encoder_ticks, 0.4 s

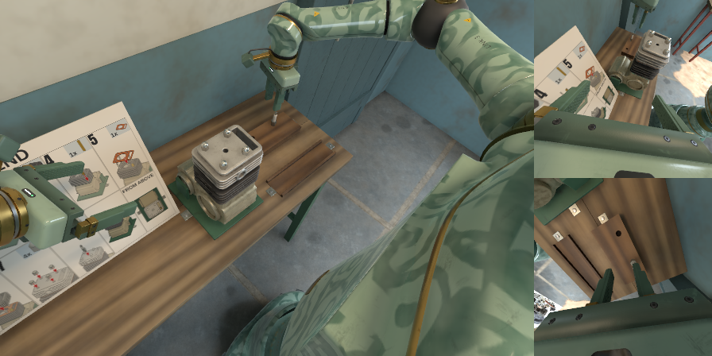R joints 95 42 -108 79 -112 85 -63, 547 -293 907, -1 0 -100, 96 -27 -1, 34. L joints 45 53 -35 103 -99 80 -71, 489 185 1023, 15 -80 -59, -98 -19 1, 110. Torso joints 344. Base. Camera 177 209 1457, 30 -47 -83, -69 -71 15
3130,2529,819,2945,778,3011,1334,34,2565,2648,1653,3225,920,2957,1238,110,344,0,0,2048

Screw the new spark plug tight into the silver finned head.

3067,2522,807,2831,815,2937,1055,34,2565,2648,1653,3225,921,2957,1238,110,344,0,0,2048
